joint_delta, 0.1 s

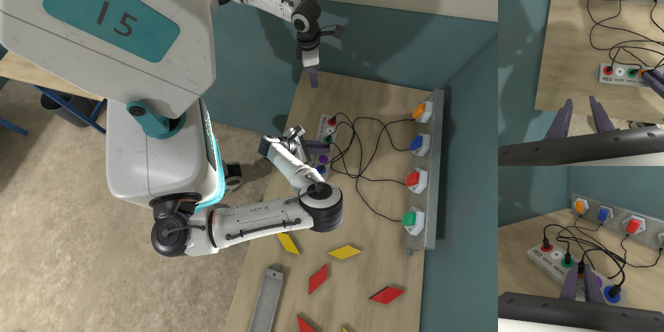R joints 96 5 -126 112 -153 82 -52, 519 -4 57, 84 4 -55, 4 -100 0, 14. L joints 104 50 -99 99 90 -78 35, 534 235 156, 25 -6 -97, -26 -97 0, 40. Torso joints 330. Base. Camera 234 -310 861, -1 35 -94, 98 -20 -8

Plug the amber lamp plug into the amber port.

R504505503500516482488486 L501499500498501499499500 B500500500
